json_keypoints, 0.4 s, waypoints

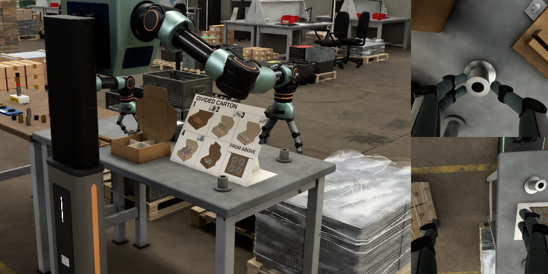R 385 -466 1028, 0 0 -100, 0 100 0, 126, tips 0 -75 146, 12 74 147, -12 74 147. L 488 466 868, 13 0 -99, -55 83 -7, 38, tips 0 27 144, 12 -28 146, -12 -28 146. Base. Camera -1034 -1488 1548, 69 67 -28, 70 -72 1
{"right": {"points": [385.0, -466.5, 1148.2, 384.8, -539.4, 1028.1, 384.8, -393.3, 1028.3], "thumb": [0.0, -74.9, 145.6], "index": [11.5, 73.6, 146.7], "middle": [-11.5, 73.6, 146.7]}, "left": {"points": [472.3, 465.7, 987.0, 471.8, 489.8, 865.9, 503.7, 441.7, 870.0], "thumb": [0.0, 27.2, 144.2], "index": [11.5, -27.8, 146.0], "middle": [-11.5, -27.8, 145.9]}, "base": [0.0, 0.0, 0.000]}

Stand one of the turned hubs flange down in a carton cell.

{"right": {"points": [384.8, -466.5, 1148.3, 384.6, -539.3, 1028.1, 384.5, -393.2, 1028.4]}, "left": {"points": [471.6, 464.8, 985.9, 471.8, 488.4, 864.9, 502.7, 441.7, 868.9], "thumb": [0.0, 24.4, 145.3], "index": [11.5, -25.2, 146.7], "middle": [-11.5, -25.9, 146.6]}, "base": [0.0, -0.1, 0.000]}
